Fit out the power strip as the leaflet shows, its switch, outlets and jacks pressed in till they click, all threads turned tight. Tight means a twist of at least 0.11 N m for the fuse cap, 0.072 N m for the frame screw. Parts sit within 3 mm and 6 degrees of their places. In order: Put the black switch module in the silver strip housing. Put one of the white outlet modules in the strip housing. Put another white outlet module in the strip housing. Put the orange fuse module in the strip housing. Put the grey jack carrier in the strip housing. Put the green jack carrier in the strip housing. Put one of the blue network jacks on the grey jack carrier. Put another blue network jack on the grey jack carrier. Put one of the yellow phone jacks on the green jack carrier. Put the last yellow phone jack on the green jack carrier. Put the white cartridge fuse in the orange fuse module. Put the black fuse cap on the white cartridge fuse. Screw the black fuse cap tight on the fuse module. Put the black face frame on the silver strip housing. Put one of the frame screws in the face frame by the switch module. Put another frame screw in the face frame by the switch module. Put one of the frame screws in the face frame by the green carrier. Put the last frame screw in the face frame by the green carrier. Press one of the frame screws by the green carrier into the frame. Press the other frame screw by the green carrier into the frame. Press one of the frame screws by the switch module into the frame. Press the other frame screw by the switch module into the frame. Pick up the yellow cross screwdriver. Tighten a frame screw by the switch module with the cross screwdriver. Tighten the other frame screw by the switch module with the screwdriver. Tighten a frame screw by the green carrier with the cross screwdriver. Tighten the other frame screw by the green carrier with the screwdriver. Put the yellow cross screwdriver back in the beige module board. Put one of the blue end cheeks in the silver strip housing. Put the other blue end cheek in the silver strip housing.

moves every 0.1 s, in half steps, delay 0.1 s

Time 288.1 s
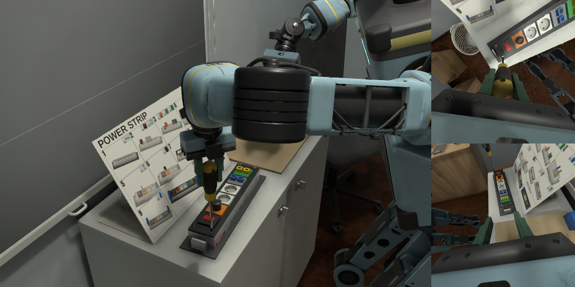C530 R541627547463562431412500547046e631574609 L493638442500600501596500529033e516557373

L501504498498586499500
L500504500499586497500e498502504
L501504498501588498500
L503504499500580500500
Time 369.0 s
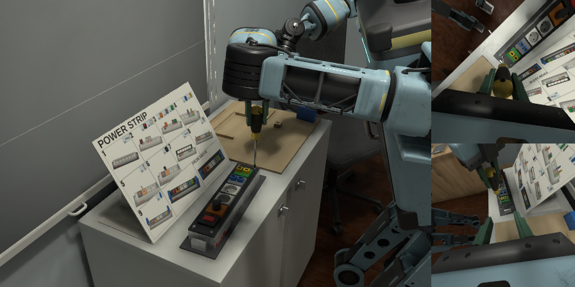C530 R541627547463562431412500547046e631574609 L526637510500600499401500488033e514569435

hold
hold
L499498502
L500494500501492498500
L500492500501456498500
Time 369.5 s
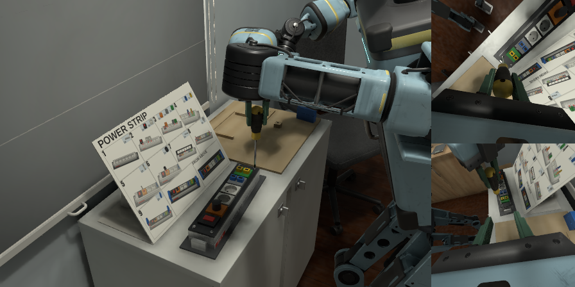C530 R541627547463562431412500547046e631574609 L526637510500600499401500489033e514569435

L502494501502416501500e500486500
L502498501500398500500
L502500501500396500500
L500498500500396500500
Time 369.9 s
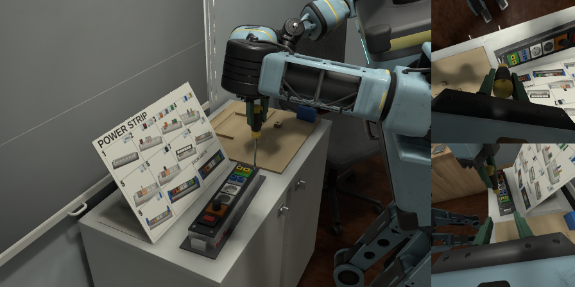C530 R541627547463562431412500547046e631574609 L526636510500600500420500440033e514567435

L500500500501394498500
L500500500501394498500e502486501
L500500500500396500500
L501500503500396500500
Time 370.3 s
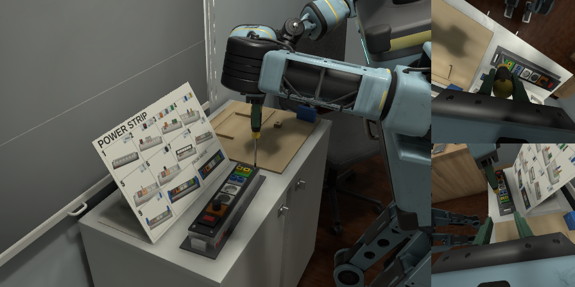C530 R541627547463562431412500547046e631574609 L526636510501600500488500401033e514565435

L499500502502394501500
L499500502502394501500
L500500500500394500500
L500500500500396500500
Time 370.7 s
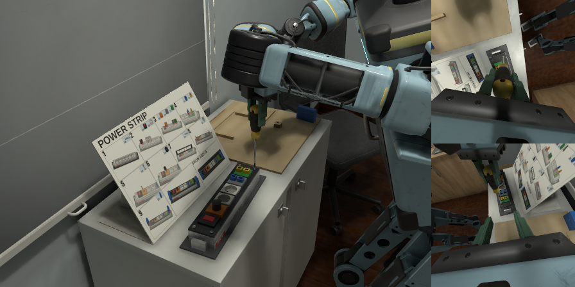C530 R541627547463562431412500547046e631574609 L526636510500600501563501422033e515563435

L499498502500394500500e506482505
L499500502500394500500
L497500501500396500500
L498502499500396500500
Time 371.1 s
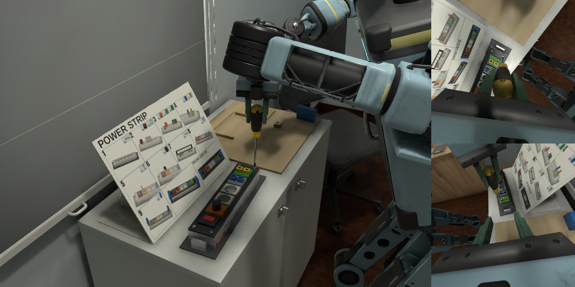C530 R541627547463562431412500547046e631574609 L526636510500600501600500491033e516560437

L498498499500396500500
L500498500502396501500e507478503
L500500500502394501500
L501500498500396500500
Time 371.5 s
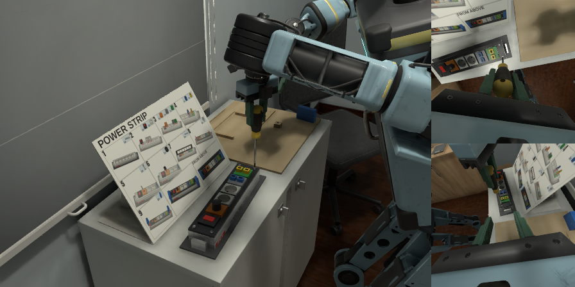C530 R541627547463562431412500547046e631574609 L526636510499600501576500565033e517556437

L499500497501394498500
L498498499500394500500e511478510
L500500500500402500500
L500506500500440500500
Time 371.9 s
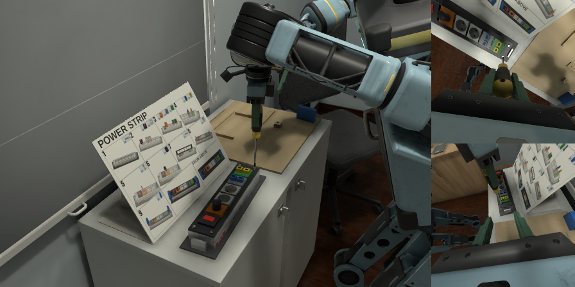C530 R541627547463562431412500547046e631574609 L526636510499600500506500600033e519552439

L500512500500486500500
L500508500500542500500
L500506500500586500500
L500506500500606500500
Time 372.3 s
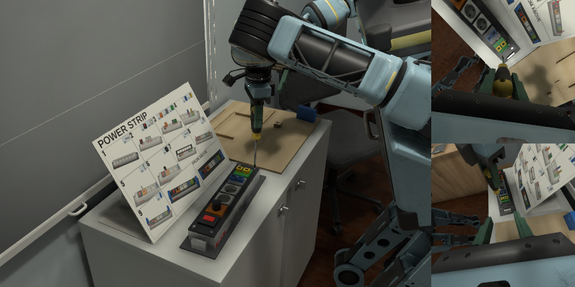C530 R541627547463562431412500547046e631574609 L526637510499600500493500600033e519552440

L500506500500610500500
L500506500500610500500e492518494
L500504500500610500500
L502504501500610500500
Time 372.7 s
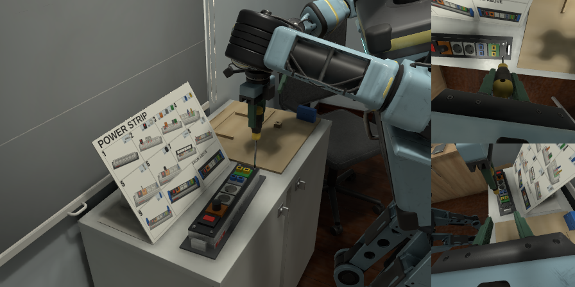C530 R541627547463562431412500547046e631574609 L526637510499600500567500574033e517556438

L500504500500610500500
L500504500500610500500
L500504500500610500500
L500504500500610500500e495516496
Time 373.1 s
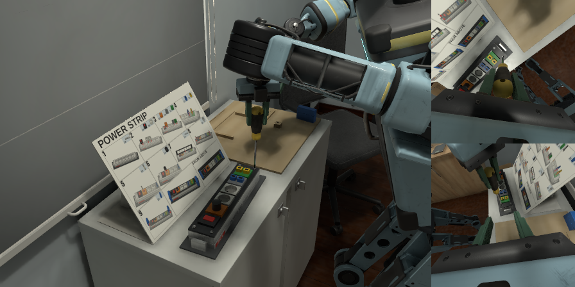C530 R541627547463562431412500547046e631574609 L526637510499600501600501502033e516560437

L500504500500610500500
L500504500500610500500
L500504500500610500500
L498504499501610498500e497512496
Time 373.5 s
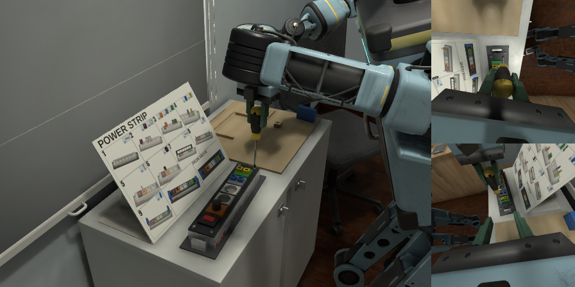C530 R541627547463562431412500547046e631574609 L526637510500600500570500428033e515563436

L498504499501608498500
L500504500500610500500
L501504498500610500500
L500504500500610500500
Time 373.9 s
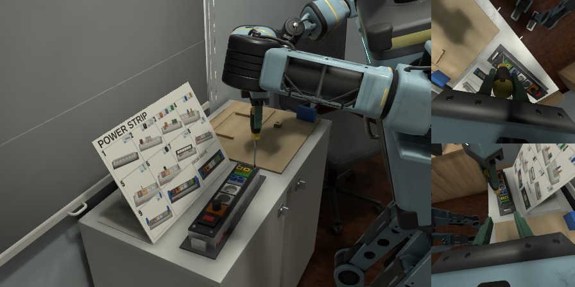C530 R541627547463562431412500547046e631574609 L526637510501600500495500400033e515565436

L498504499500612500500
L498504499500610500500
L498504499500608500500e498506499
L498504499500608500500
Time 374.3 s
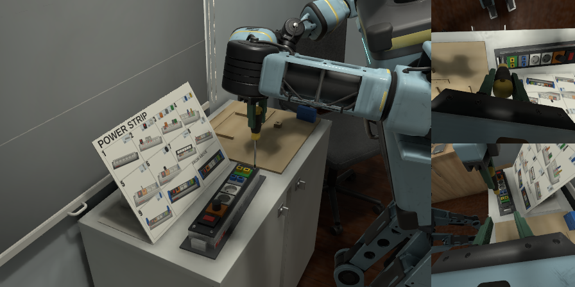C530 R541627547463562431412500547046e631574609 L526637510500600499423500436033e514568435

L500504500500604500500
L500504500500566500500
hold
hold
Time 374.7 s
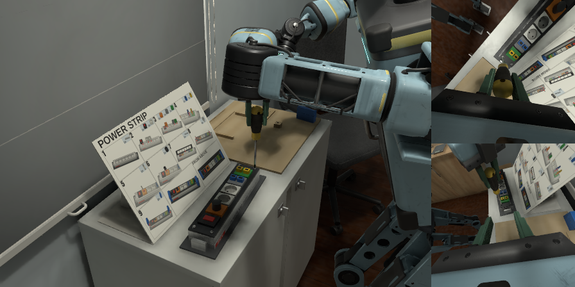C530 R541627547463562431412500547046e631574609 L526638509500600499400500498033e514569435

hold
L500500500
L500494500501494498500
L500492500501456498500
L500494500501416498500
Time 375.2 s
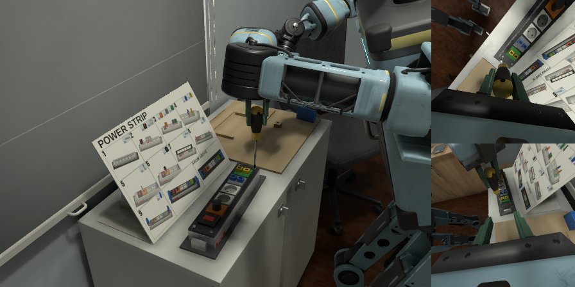C530 R541627547463562431412500547046e631574609 L526637509500600499400500497033e514569435

L500498500500400500500e502486501
L502500501500396500500
L502500501500394500500
L502500501500396500500
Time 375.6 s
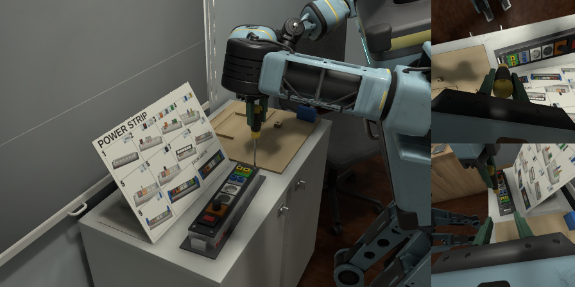C530 R541627547463562431412500547046e631574609 L526636510501600500426500433033e514566435

L500498500500396500500
L499500502502394501500
L499500502502394501500e503486504
L500500500500396500500
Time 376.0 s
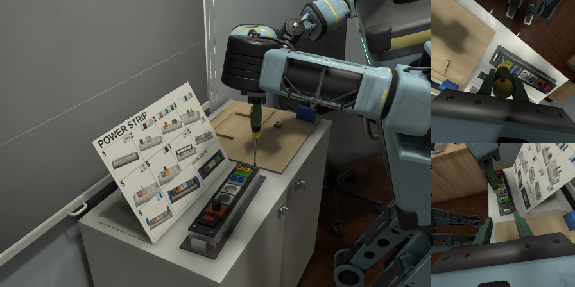C530 R541627547463562431412500547046e631574609 L526636510501600500497500400033e514565435

L502500501500396500500
L499500502500394500500
L499500502500396500500e505484504
L499500502502394501500
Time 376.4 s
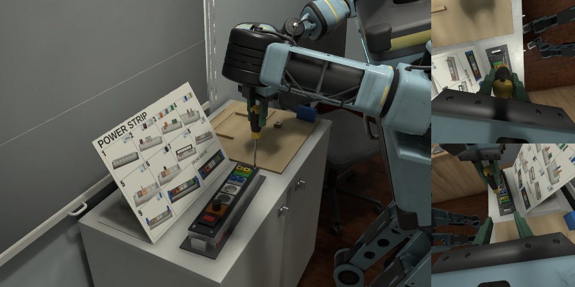C530 R541627547463562431412500547046e631574609 L526637510500600500569500428033e515562436

L500498500502396501500
L498498499501396498500
L498500499501394498500
L498500499500394500500e508480506
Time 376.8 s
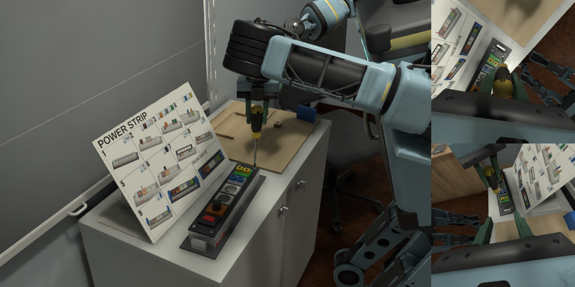C530 R541627547463562431412500547046e631574609 L526636510500600501600500499033e516559436

L500500500500396500500
L500498500500396500500
L500502500500394500500
L498500499500394500500
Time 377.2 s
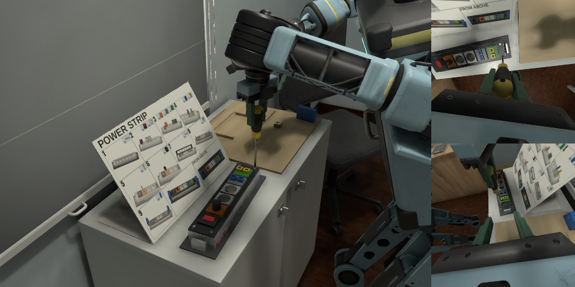C530 R541627547463562431412500547046e631574609 L526636510500600501570500571033e518555438

L498498499500396500500e512474508
L500500500500402500500
L500506500500440500500
L500510500500486500500
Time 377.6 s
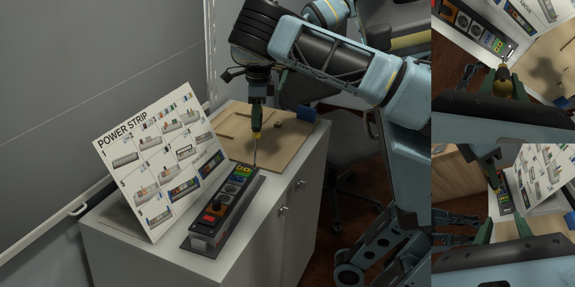C530 R541627547463562431412500547046e631574609 L526637510499600500499500600033e520551440

L500508500500542500500
L500506500500584500500
L500506500500604500500
L502506501500608500500
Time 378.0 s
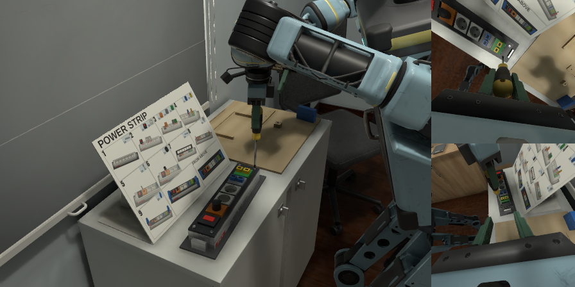C530 R541627547463562431412500547046e631574609 L526637510499600500522500598033e519553439

L500506500500608500500
L500506500501608498500
L500504500501608498500e492518494
L502504501500608500500
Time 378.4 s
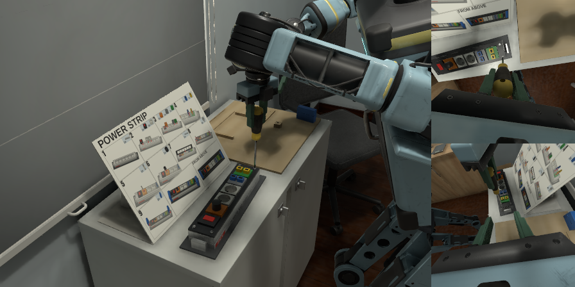C530 R541627547463562431412500547046e631574609 L526637510499600501585500552033e517557438

L502504501500606500500
L500504500500608500500
L501504498501608498500
L501504498501608498500
